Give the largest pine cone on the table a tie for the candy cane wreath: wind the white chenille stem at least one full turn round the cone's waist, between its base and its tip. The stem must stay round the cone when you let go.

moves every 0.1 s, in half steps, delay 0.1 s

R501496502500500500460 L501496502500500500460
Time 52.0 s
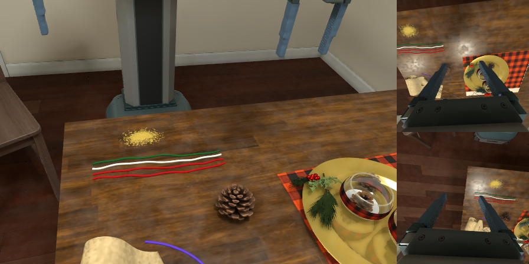C542 R426570383500600499596500527080e427507410 L557570386500600500596500527080e552507411

R506496498500510500460 L496496501500492500460
R512496492500524500460 L490496501500478500460
R515496489500532500500 L488496502500468500500
R517496487500534500460 L488496502500466500460
R519496486500536500460 L488496502500466500460
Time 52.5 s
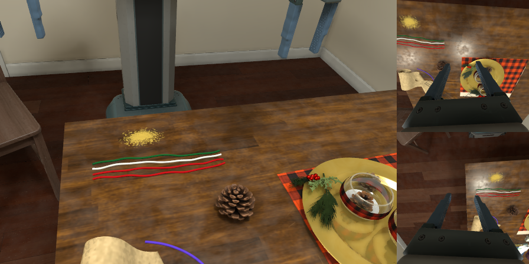C542 R429570381500600500600500509051e429507408 L555570386500600500590500543056e550507411

R519496488500536500472 L488496502500466500473
R517496488500534500500 L486496502498466501500
R517496488498534501500 L485496500498468501500
R517496487498536501500 L485496500500468500500
R517496487500536500500 L487496500500466500500
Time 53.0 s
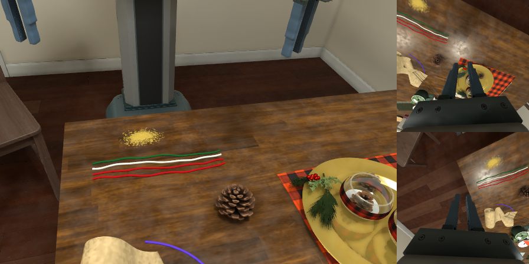C542 R434570377500600499597500475015e433507404 L552570386500600500572500569022e547507411

R517496488500534500500 L488496502500466500500
R517496488500534500500 L488496502500466500500
R517496488500534500500 L488496502500468500500
R519496486500536500500 L488496502500468500500
R519496486500536500500 L486496502500466500500
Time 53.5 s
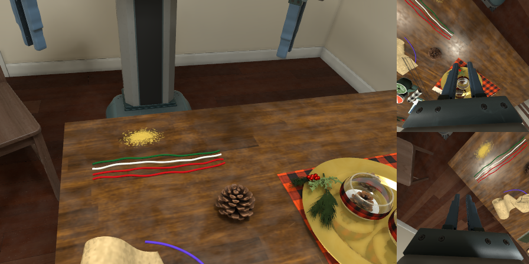C542 R439570373500600500584500445015e437507399 L548570386500600500547500588022e544507411

R517496488500534500500 L486496502500466500500
R517496488498534501500 L488496502500468500500
R517496488498534501500 L487496500498468501500
R517496487499536498500 L485496500498466501500
R517496487499536498500 L486496502500466500500
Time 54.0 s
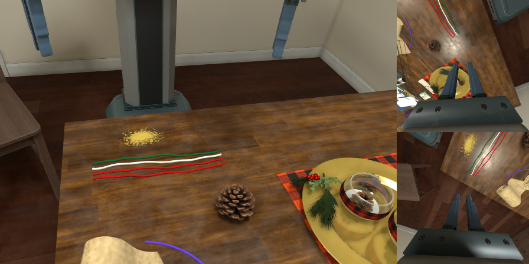C542 R444570369500600500561500421015e442507395 L545570385500600500516500599022e541507411

R517496488500534500500 L488496502500466500500
R519496488500534500500 L488496502500468500500
R519496486500536500500 L488496502500468500500
R517496487500534500500 L487496500500466500500
R512496492500526500500 L490496501500476500500
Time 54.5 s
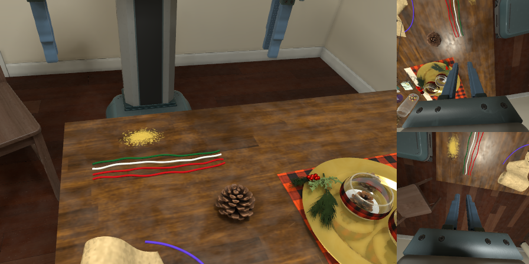C542 R449570365500600500531500405015e446507391 L541570385500600500485500599022e538507411

L494496502500490500500
hold
hold
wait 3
R501502502 L501502502
R501510502e502514499 L501510502e502514499
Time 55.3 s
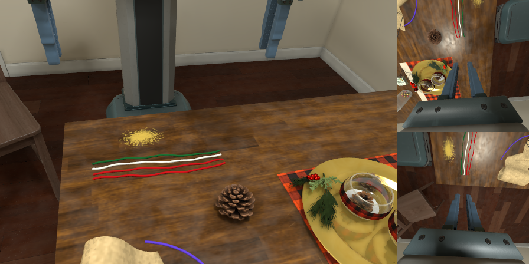C542 R450570364500600500523500403015e447507390 L540570385500600500477500597022e537507411

R501520502e502524499 L501520502e502524499
R501528502e502532499 L501528502e500532500
R501538502e502538499 L501538502e500538500
R501546502e502542499 L501546502e500542500
R499552502e500544500 L499552502e500544500
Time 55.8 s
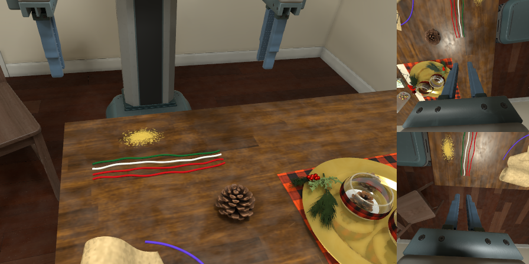C542 R450578364500600500523500403015e447515390 L540578385500600500477500597022e537515410

R499552502e500544500 L499552502e500544500
R501552502e502544499 L499552502e500544500
R501554502e502544499 L501554502e502544499
R501552502e502544499 L501552502e502544499
R498552501e500544500 L501552502e502544499
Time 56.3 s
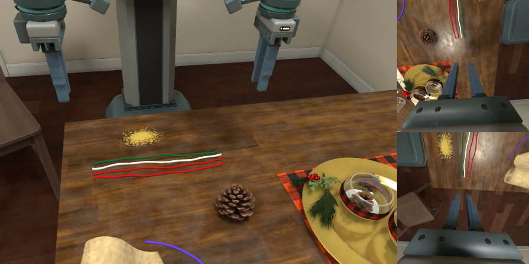C542 R450590364500600500523500403015e447527390 L540590385500600500477500597022e537527411

R498552501e500544500 L501552502e500544500
R501552502e502544499 L501552502e500544500
R501552502e502544501 L501552502e500544500
R501552502e502544499 L499552502e500544500
R499554502e500544500 L499554502e500544500
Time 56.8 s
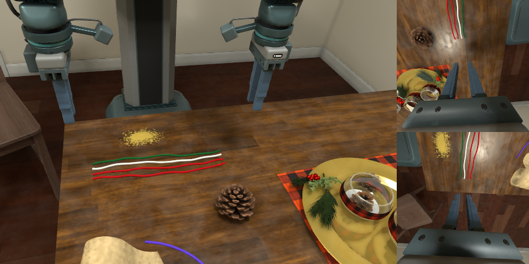C542 R450603364500600500523500403015e447540389 L540603385500600500477500597022e537540411

R499552502e500544500 L501552502e500544500
R501552502e502544499 L501552502e502544499
R501552502e502544499 L501552502e500544500
R501552502e502544499 L500552500e500544500
R501554502e502544499 L500554500e499544498
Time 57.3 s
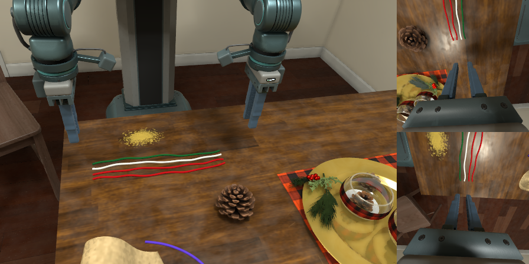C542 R450615364500600500523500403015e447552390 L540615385500600500477500597022e537552411

R501554502e502544499 L499554502e500544500
R501554502e502544499 L499554502e500544500
R498552501e500544500 L501552502e500544500
R498548501e500544500 L501548502e500544500
R501538502e502542499 L501538502e500542500
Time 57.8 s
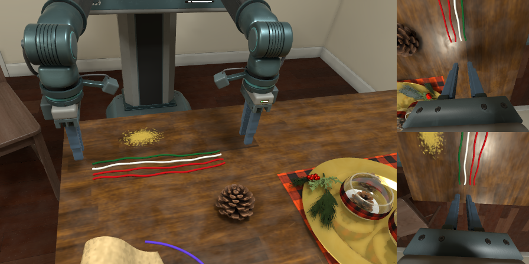C542 R450628364500600500523500403015e447565390 L540628385500600500477500597022e537565411

R501526502e502530501 L501526502e500530500
R501510502e502514499 L501510502e500514500
hold
hold
hold
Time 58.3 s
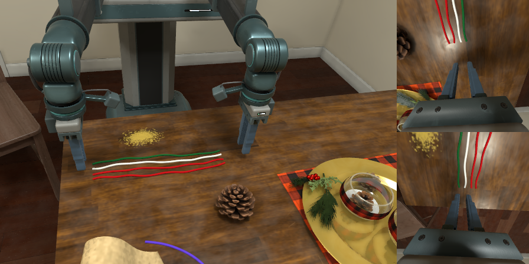C542 R450634364500600500523500403015e447571390 L540634385500600500477500597022e537571411

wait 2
R499498502 L498498501
R499500502 L498500501
R500502500 L501502502
R500502500 L501502502
R501504502 L501504502
R501504502 L501504502
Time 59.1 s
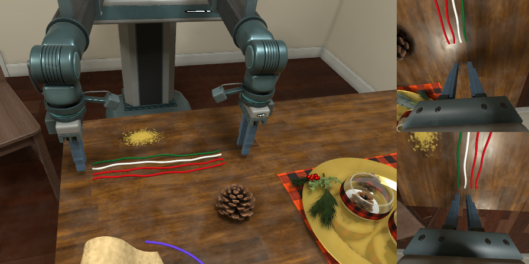C542 R450635364500600500523500403015e447572389 L540635385500600500477500597022e537572411

R501504502 L501504502
R501504502 L500504500
R501504502 L498504501
R501502502 L499502502
L501500502
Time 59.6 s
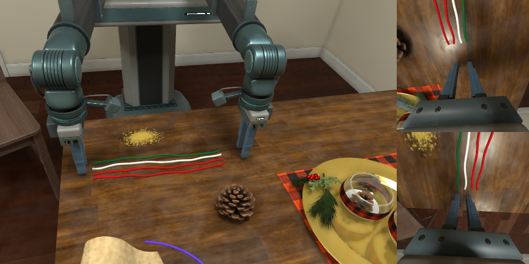C542 R450638364500600500523500403015e447575390 L540638385500600500477500597022e537575410

R498498501
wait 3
R501496502
L499498502
R501498502
R501500502 L501500502
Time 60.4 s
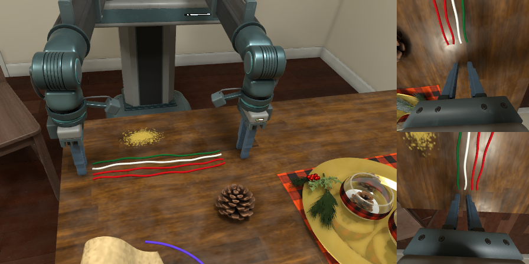C542 R450638364500600500523500403015e447575389 L540638385500600500477500597022e537575411

R501500502 L501500502
hold
hold
L500496500
L500498500
R501500502
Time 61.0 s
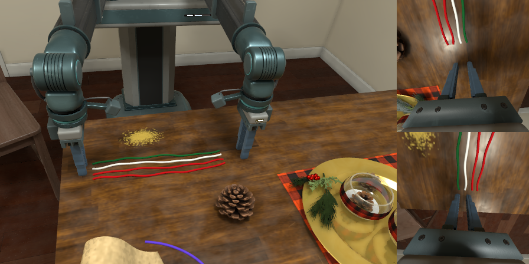C542 R450639364500600500523500403015e447576389 L540639385500600500477500597022e537576411

L501500502
R501496502 L500496500
L500496500
hold
hold
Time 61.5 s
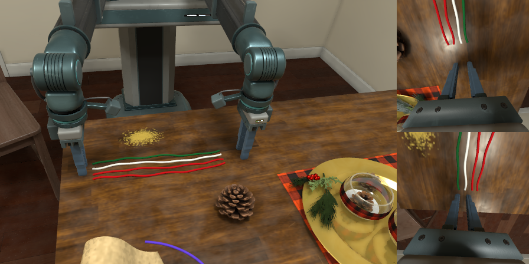C542 R450639364500600500523500403015e447576390 L540639385500600500477500597022e537576410

hold
hold
hold
R501494502 L501494502
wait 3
R508496500
R516496497500502500500
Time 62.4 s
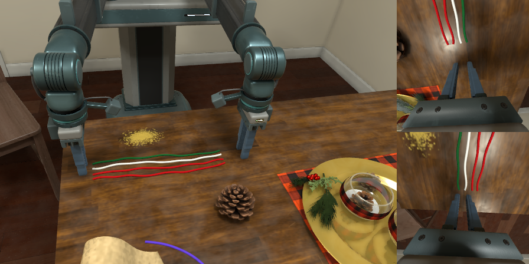C542 R450639364500600500523500403015e447576390 L540639385500600500477500597022e537576411

R519496500
R520496504
R521496506
R518496505500502500500
R510496505
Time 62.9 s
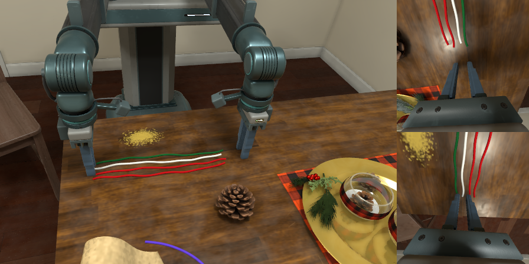C542 R455639364500600500522500403015e452576389 L540639385500600500477500597022e537576411

R503496503
hold
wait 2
R501496502498500501485
hold
R501496502500500500500
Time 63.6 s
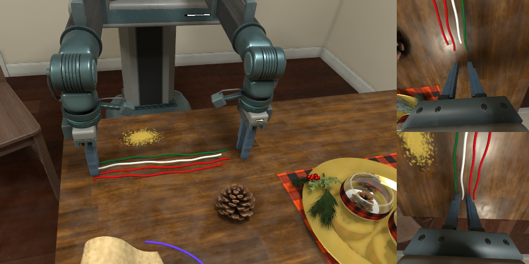C542 R456639364500600500521500402015e453576390 L540639385500600500477500597022e537576411

hold
hold
hold
R500496500502500501500
R501496502511500503500
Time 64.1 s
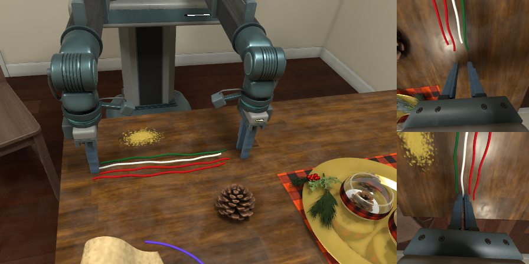C542 R457639364500600500521500402004e453576390 L540639385500600500477500597022e537576411

R502494501523500506500
R507490502527498506500
R509486503529498506500
R516482505527500506500
R525480507527500506500
